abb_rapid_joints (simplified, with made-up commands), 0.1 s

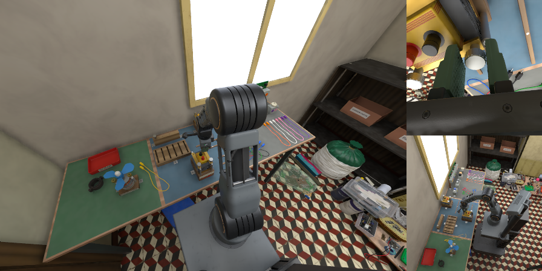R joints 9 19 124 0 37 -84, 425 -59 152, 1 0 -100, 96 -27 1, 26. Torso joints 517. Base. Camera 12 134 763, 61 -27 -75, -41 -91 0
MoveAbsJ [9.3,18.8,123.7,0.1,37.2,-83.6], v10, fine, tool0;
g_MoveTo 26.2;
Set_torso [516.9];
Set_base [0.0,0.0,0.0];

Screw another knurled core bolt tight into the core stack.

MoveAbsJ [9.3,18.8,123.7,0.3,37.2,-113.8], v10, fine, tool0;
